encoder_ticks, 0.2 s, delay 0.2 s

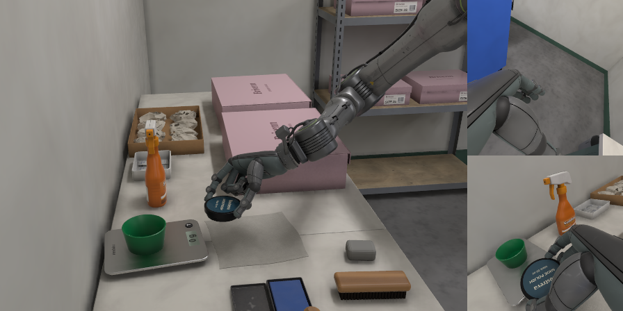R joints -21 46 119 -12 -71 138, 439 -646 101, 73 -10 -68, -13 -99 0, 54, tips 18 6 148, 18 103 149, 8 53 75, -12 51 67, -26 50 60. L joints 8 49 127 13 -93 127, 599 517 271, 75 -19 -63, -8 -98 19, 114, tips 18 13 147, 25 -124 148, 5 -124 149, -15 -125 145, -33 -123 122. Torso joints 872. Camera 1180 -6 650, -71 -58 -41, -63 78 -2
1812,2567,3396,1914,1236,3618,54,18,6,148,18,103,149,8,53,75,-12,51,67,-26,50,60,2141,2604,3496,2194,987,3492,114,18,13,147,25,-124,148,5,-124,149,-15,-125,145,-33,-123,122,872

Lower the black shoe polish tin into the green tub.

1969,2607,3218,1987,1242,3598,39,20,22,147,19,88,149,8,53,75,-13,51,67,-25,49,60,2140,2605,3497,2195,987,3493,114,18,13,147,25,-124,148,5,-124,149,-15,-125,145,-33,-123,122,872
